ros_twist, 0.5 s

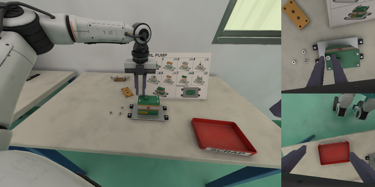R 400 -259 273, 0 1 -100, 0 100 1, 128. L 501 191 133, 0 0 -100, 35 -94 0, 21. Base. Head 24 38. Camera 149 35 430, 72 32 -62, 40 -92 0

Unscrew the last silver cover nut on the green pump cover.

right_twist: {linear: {x: 0.000, y: 0.000, z: 0.000}, angular: {x: 0.00, y: 0.00, z: 0.00}}
right_gripper: {position: 0.128}
left_twist: {linear: {x: 0.001, y: 0.000, z: 0.000}, angular: {x: 0.00, y: 0.00, z: -1.97}}
left_gripper: {position: 0.021}
cmd_vel: {linear: {x: 0.000, y: 0.000}, angular: {z: 0.000}}
head: {pan: 0.00, tilt: 0.00}
